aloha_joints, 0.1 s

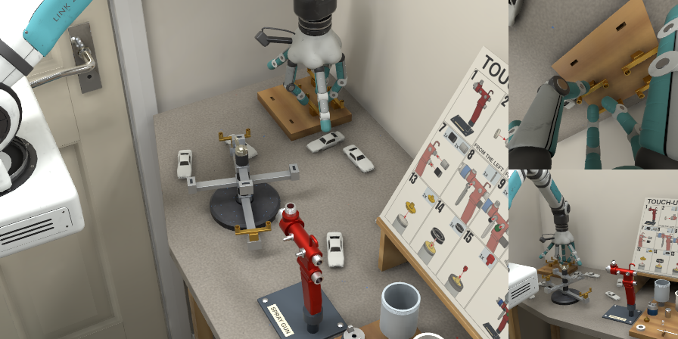R joints -16 52 78 0 49 15, 674 174 64, 0 0 -100, 100 1 0, 26, tips 0 -21 147, 112 -36 130, 12 17 146, -12 17 147, -112 -36 129. Torso joints 759. Base. Camera 68 -989 1030, 28 70 -66, 91 -41 -4
[-0.274, 0.915, 1.364, 0.005, 0.861, 0.262, 0.16, 0.000, -0.021, 0.147, 0.112, -0.036, 0.130, 0.012, 0.017, 0.146, -0.012, 0.017, 0.147, -0.112, -0.036, 0.129, 0.759, 0.000, 0.000, 0.000]

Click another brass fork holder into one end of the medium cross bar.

[-0.274, 0.938, 1.362, 0.005, 0.839, 0.262, 0.16, 0.000, -0.022, 0.146, 0.114, -0.037, 0.128, 0.013, 0.017, 0.147, -0.013, 0.017, 0.147, -0.112, -0.036, 0.129, 0.759, 0.000, 0.000, 0.000]
